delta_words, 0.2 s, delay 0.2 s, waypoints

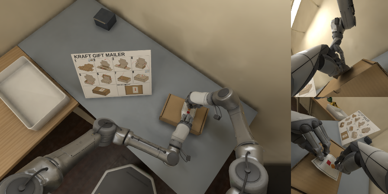R 238 913 291, 0 100 0, -92 0 40, 0, tips 18 44 134, 25 55 135, 6 54 135, -11 55 132. L 216 915 222, 33 57 75, -26 82 -51, 0, tips 18 -46 134, 25 -57 135, 7 -58 134, -11 -52 131. Base. Camera 1026, -1 93 35, 100 2 0

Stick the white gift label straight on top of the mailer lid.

R right 1 down 18 away 1 tipaway 0t500503499i500498499m500499500 L right 1 down 5 near 2 tipaway 0t495490496i498508497m500504498r500499500 B500500501
